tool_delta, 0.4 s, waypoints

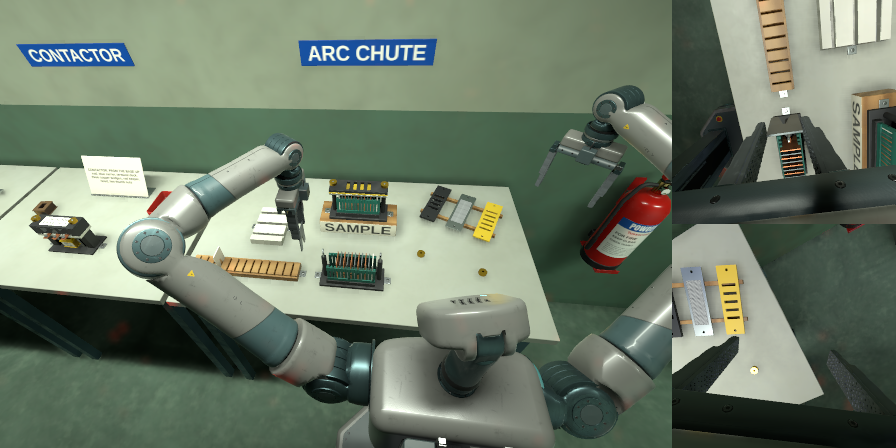R 612 646 696, 0 100 0, 73 0 -68, 128. L -146 685 631, -1 100 0, 13 0 99, 50. Base. Camera 923, -4 73 68, 100 6 0

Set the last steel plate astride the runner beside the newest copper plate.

R500501500500500499500 L412500528500499500490 B500501500
